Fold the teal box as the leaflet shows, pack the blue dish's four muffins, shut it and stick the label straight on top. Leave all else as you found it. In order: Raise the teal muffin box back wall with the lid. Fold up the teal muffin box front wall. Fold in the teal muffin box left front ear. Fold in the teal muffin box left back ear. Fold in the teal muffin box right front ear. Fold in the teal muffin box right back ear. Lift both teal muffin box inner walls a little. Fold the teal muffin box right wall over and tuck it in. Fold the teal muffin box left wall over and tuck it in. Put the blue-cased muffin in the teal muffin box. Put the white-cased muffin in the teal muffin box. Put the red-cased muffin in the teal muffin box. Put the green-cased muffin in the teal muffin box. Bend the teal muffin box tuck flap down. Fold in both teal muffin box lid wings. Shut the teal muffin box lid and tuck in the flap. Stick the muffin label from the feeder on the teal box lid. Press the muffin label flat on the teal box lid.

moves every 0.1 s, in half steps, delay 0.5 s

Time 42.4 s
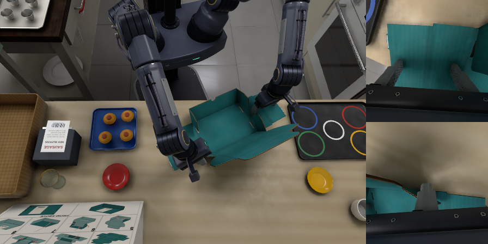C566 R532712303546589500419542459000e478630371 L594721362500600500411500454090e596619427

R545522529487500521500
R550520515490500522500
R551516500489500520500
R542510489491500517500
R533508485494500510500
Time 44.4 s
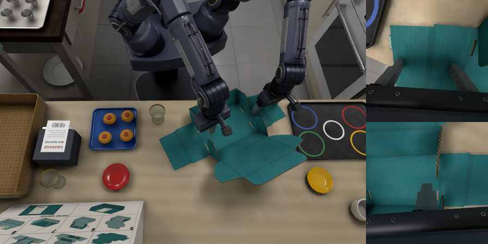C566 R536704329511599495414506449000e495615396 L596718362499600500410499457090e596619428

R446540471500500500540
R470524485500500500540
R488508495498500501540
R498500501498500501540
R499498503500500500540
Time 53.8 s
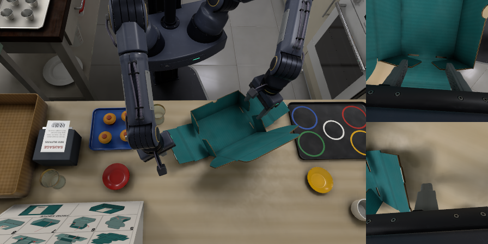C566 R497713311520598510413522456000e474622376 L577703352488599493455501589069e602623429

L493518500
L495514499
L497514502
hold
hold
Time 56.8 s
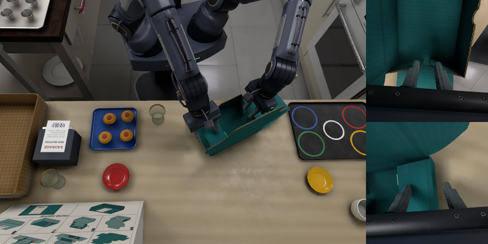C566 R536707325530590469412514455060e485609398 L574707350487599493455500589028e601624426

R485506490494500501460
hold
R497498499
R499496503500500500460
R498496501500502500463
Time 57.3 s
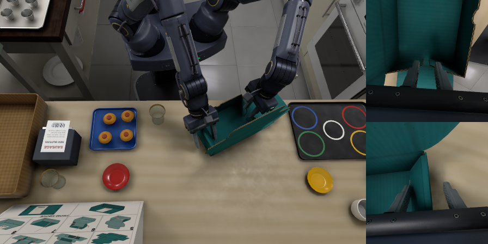C566 R535716322526582450411501455061e494612401 L574707350487599493455500589028e601624426

R500498500 L500512504502498499500
R501498502
R501498502499500503500
hold
hold
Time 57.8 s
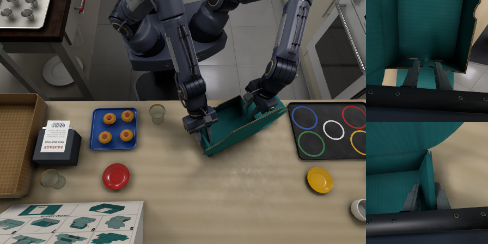C566 R535716322527582449411501454025e494612400 L575707350487599493455500590028e601624426

hold
hold
R504498502
R505496504
hold
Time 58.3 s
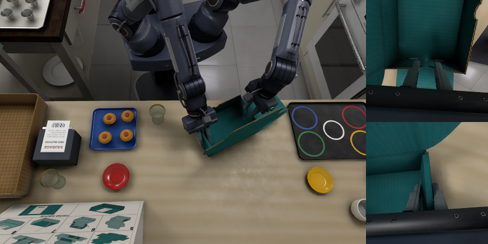C566 R534716322527582449411501455019e494612400 L574707350488599493455501589028e601624426

hold
hold
hold
R506496503
L500512504
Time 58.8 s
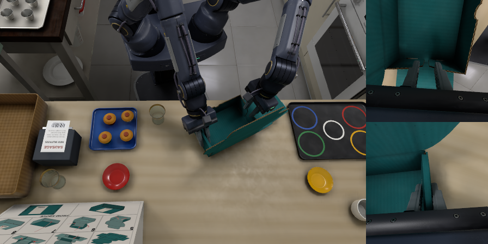C566 R534716321526582449411501455017e494611400 L575707350488599493455501589028e601624426

R506498503500500500497
R505504504
R504512502
R501520502
R501526502500502500505
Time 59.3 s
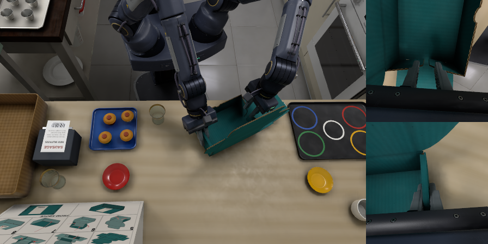C566 R534716321526582449411500455009e495612401 L575707350488599493455501589028e601624426

R501530502
R500526500
R500524500
hold
hold
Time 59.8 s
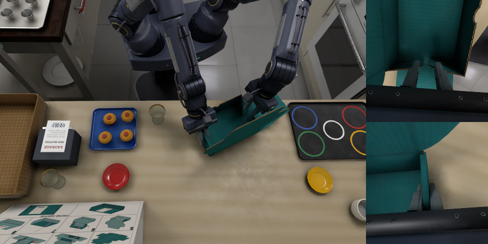C566 R534717322526582449411500454010e495612400 L574707350487599493455501589028e601624426

R500524500
R500526500
hold
R500526500
hold
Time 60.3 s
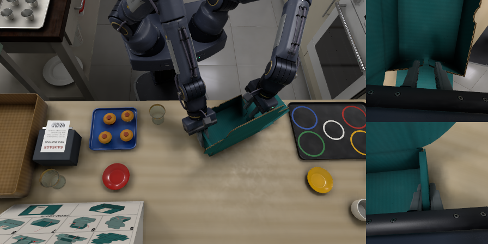C566 R534719322526582449411500455010e495613399 L574707350487599493455501589028e601625426

hold
R500526500 L500494504
L502478503502498499472
L506464506503490501500
L514458508504478502500
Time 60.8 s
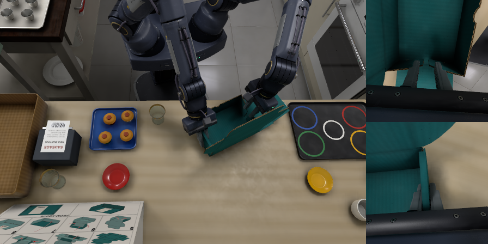C566 R534719322526582449411500455010e495613399 L574707350487599493455501589028e601625426

L523464512506462506500
L530474515507452508500
L533478517510446508500
L533478517510444508500
L532480516510446508500
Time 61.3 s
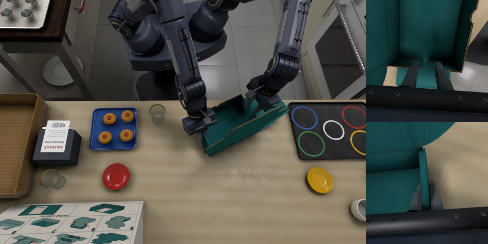C566 R534719322525583450411500455010e495613399 L575702351487599494451499587030e601623427

L535480516509446507500
L536482518509446507500
L534486519507446508500
L536492518508446509500e509494523
L536498518510446508500
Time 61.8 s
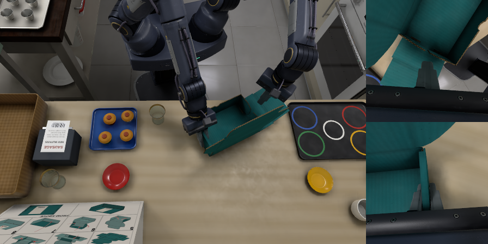C566 R534719322525583450411500455010e495613399 L583695355483598494419490557000e601619434

L539500519510446508500
L537500520507448508500
L537500520507448508500
L540502521509450507500
L544510520508460505500
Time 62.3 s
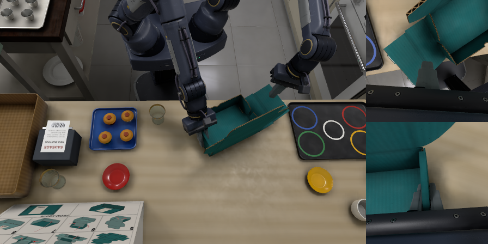C566 R534719322525583450411500455010e495613399 L593692360480598492403480511000e601616440

L548522523505472501500
L545544522504486500500
L533560517502496496500
L515572510
L498572501501500497500
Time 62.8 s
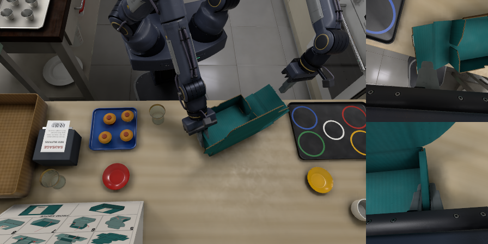C566 R534719322525583450411500455010e495613399 L602692365477597489408475468000e602614445

L483554491500500500500
L473528486499500503500
L468492484495500508500
L465464484494500510500
L461444481494500510500
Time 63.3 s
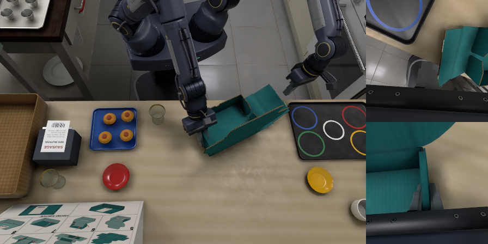C566 R534719322525583450411500455010e495613399 L612706370479597489413477456000e605616445

L453438475494500510500
L441440470
L434444467500500500500
L427454462502500492500e474490483
L426468460501498486540
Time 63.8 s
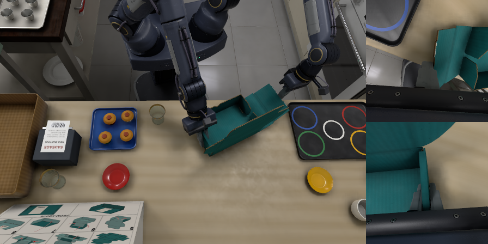C566 R534719322525583450411500455010e495613399 L606708367475596487414472457000e605618443

L428484461495496480540
L434498462490496476540
L453512467484496477540
L474524476482494481540
L496536481478494483540
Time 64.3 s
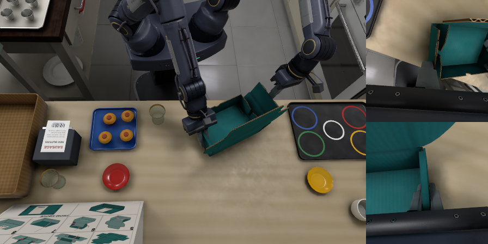C566 R534719322525583450411500455010e495613399 L589693358474596486415471457000e600614442

L507544484479496487540
L504552484479496487540
L499552482480496486530
L494552482482496481500
L496552486484496477500
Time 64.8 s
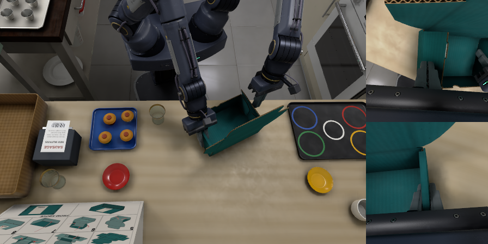C566 R534719322525583450411500455010e495613399 L577694350492597475412482456001e591611438

L504548491487496473500
L511544496488498472500
L518534499490498476500
L521522504493498483460
L519512505497500490460
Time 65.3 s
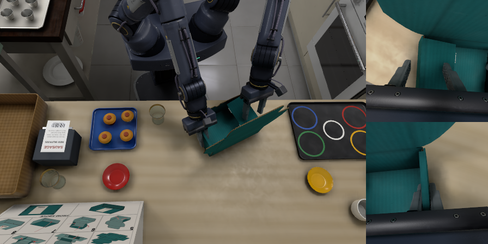C566 R534719322525583450411500455010e495613399 L577707346508590457411487455060e586610435

L515504505500500496460
hold
L504498502500498500460
L508498502501496497467
L507498500
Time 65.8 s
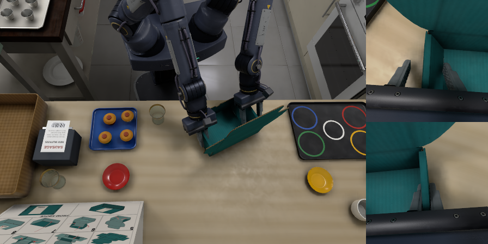C566 R534719322525583450411500455010e496613399 L580716345524583449411499455061e570608426

L504498500
L503498501
hold
hold
hold
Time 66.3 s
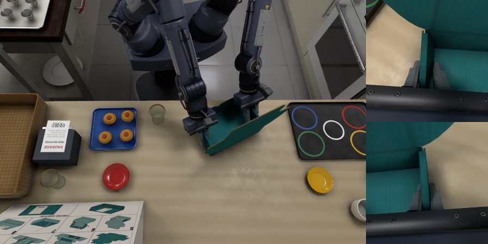C566 R535719322526583450411500454010e495613399 L580716345525582448411499455024e569608426

L494508497500502500497
L495516499
L496524498
L497532499500502500505
L499530498
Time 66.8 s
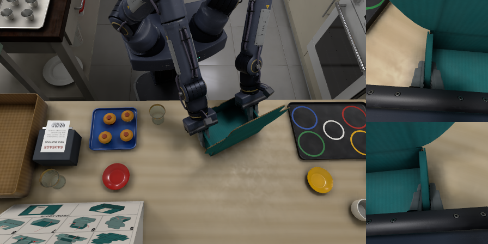C566 R535719322526583450411500454010e496613399 L581716346527582449411500454009e569608426

L499522498
L499520498
hold
hold
hold
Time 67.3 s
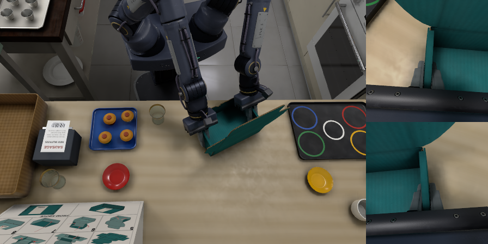C566 R535719322526583450411500454010e496613399 L581718346527582449411500454010e567609424

R497516499 L499508498
R498508501 L498502501
R500504500
R500502500496502498521 L498500501495504496521
hold
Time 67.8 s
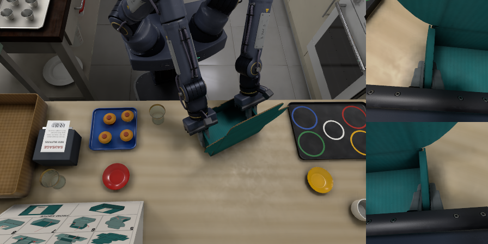C566 R535719322526583450411500454010e496613398 L581719346525583450412498453009e569609424

hold
hold
hold
hold
hold
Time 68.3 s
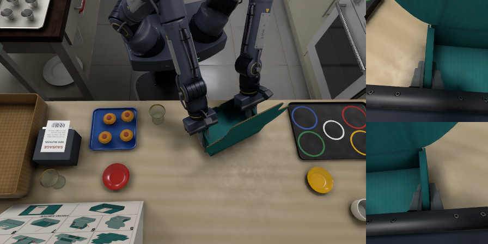C566 R535719322526583450411500454010e495613399 L581719347525584451411500454009e569609425

hold
R495478512 L495474508
R490450522 L491446517
R483420531 L489416525496500498500
R474414531500500500529 L494410529502500499503
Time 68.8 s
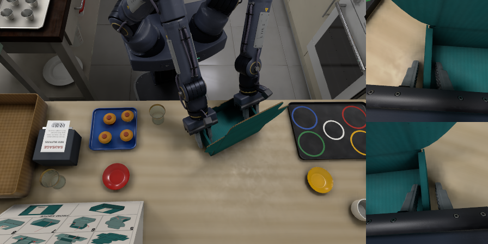C566 R535718322526582449411500455031e496613400 L581719347525583450411500455030e568609425

R453420523506500503500 L514414529509500504500
R427428515513500506500e438464532 L542424529517500509500
R401440509517500509500e428470519 L568440529520500511500
R384446508519500509500 L586454533521500513500
R370450507518500510500 L597464536523500512500
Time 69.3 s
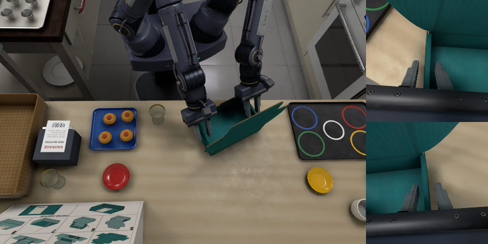C566 R532707326526582449411500455031e492608407 L580707351526582450411500455030e571605434

R372454508511500507500 L596472534523502512500
R370458507506500503500 L590478531520502511500
R375468508 L570484524516500507500
R384500508 L541490515511500503500
R400540508 L517496509
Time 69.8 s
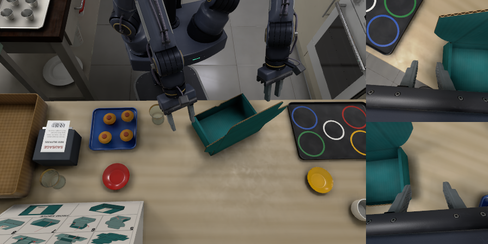C566 R513692329522588458411500455060e474599415 L593692358520590462411500454033e583602450

R415578506 L504500502
R426596504
R436586505
R445564505
R465532504 L499498503
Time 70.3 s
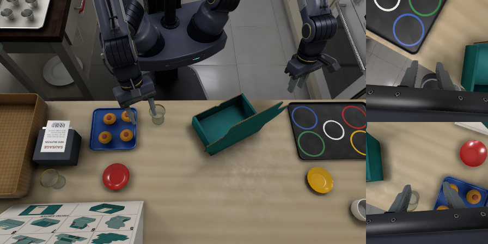C566 R481684331519591464411501454060e450596420 L612686364512597477411500455033e588604450

hold
hold
hold
hold
hold
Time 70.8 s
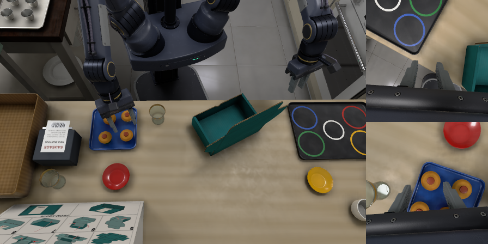C566 R462705332519591464411501455060e447599412 L613687364512597477411500455033e589605450

hold
L501500502
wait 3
R503520494
R507540484500498500500
R511552480501496502500
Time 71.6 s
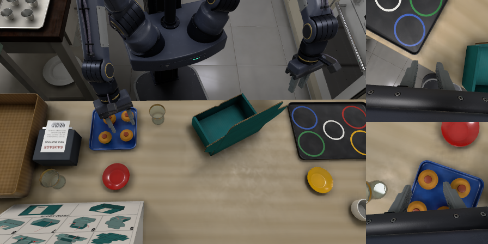C566 R461705332519591464411500455060e447599411 L613687364512597477411500455033e589605450

R509550481
R506534487
R502518496
R503504501
L499498503
hold
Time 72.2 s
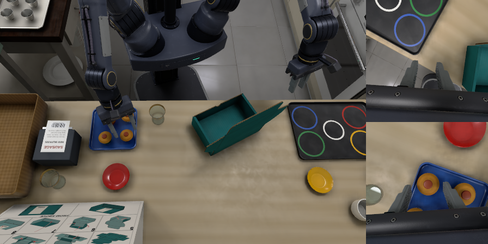C566 R463712329519592464412500453060e449601404 L613687364512597477411500455033e589605450

R498498501499498498497
R498498501499498498496
R498498501500500500500
hold
hold
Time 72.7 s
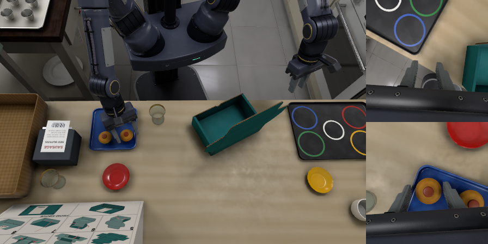C566 R464717327519591464412500453060e450604399 L613687364512597477411500455033e589605450

R501500502500500500497
hold
R501498502500500500497
R499498503
R499498503500500500497
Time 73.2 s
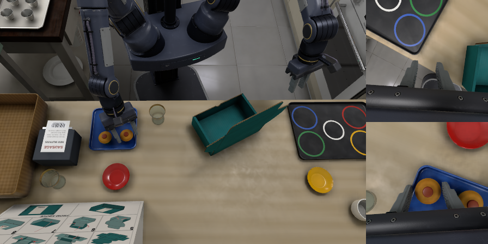C566 R463717327519591464412500453056e450604399 L613687364512597477411500455033e589605450

hold
R498498501500500500497
hold
hold
hold
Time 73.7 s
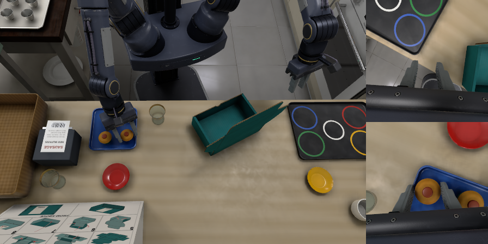C566 R464717327519591464412500453050e450604399 L613687364512597477411500455033e589605450

hold
R500478504500500500497
R502452508500500500496e508484537
R517426509497500499508e510476557
R534410510
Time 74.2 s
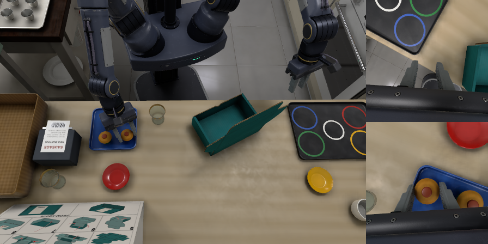C566 R463717327519592465412500453045e450604399 L613687364512597477411500455033e589605450

R552396509500500500508
R562392507
R572404509
R582422510
R598468509
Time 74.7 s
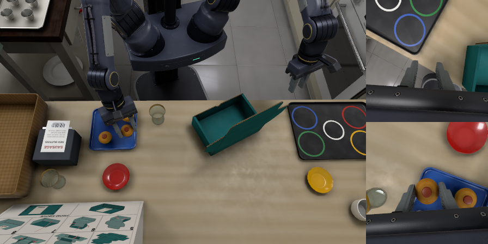C566 R466707328520591464412500453043e451601406 L613687364512597477411500455033e589605450

R615510511
R621538512500500500508e597506483
R626544514e604512483
R626544514e602520484
R628542513e600526488
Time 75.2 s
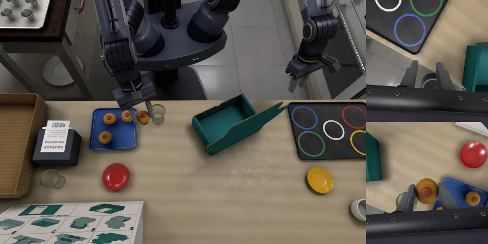C566 R481684330519591464412500453042e452597419 L613687364512597477411500455033e589605450

R625530512e594530494
R626518514e591532500
R632508515e589536506
R635504516499498498508e586542508
R627504516
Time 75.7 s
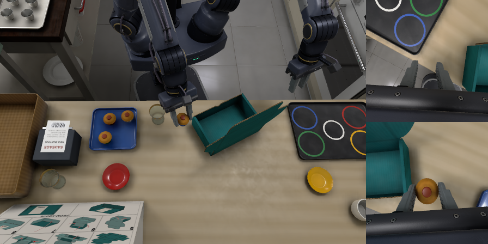C566 R516693333519592464412500453041e475599416 L613687364512597477411500455033e589605450

R618508514
R591528514
R561550513
R531568505
R514572496
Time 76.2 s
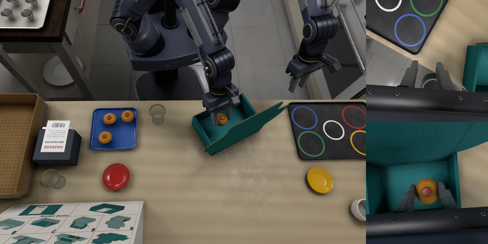C566 R550697336519591464412500452041e499608416 L613687364512597477411500455033e589605450

R503562494
R501544495
R499524498
R498510501500500500519
R497502502
